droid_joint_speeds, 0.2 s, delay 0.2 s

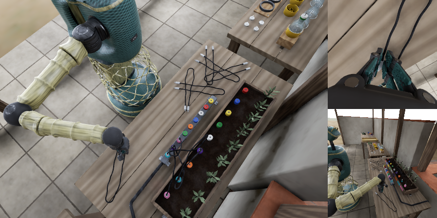R joints 91 88 90 114 90 91 85, 574 -566 46, 0 0 -100, -86 -52 0, 11. Torso joints 520. Camera 931 -605 1100, -28 30 -91, 81 59 -5

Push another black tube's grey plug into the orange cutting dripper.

[0.19, -0.09, 0.08, 0.01, -0.23, 0.00, -1.04, 1.00, -0.001]
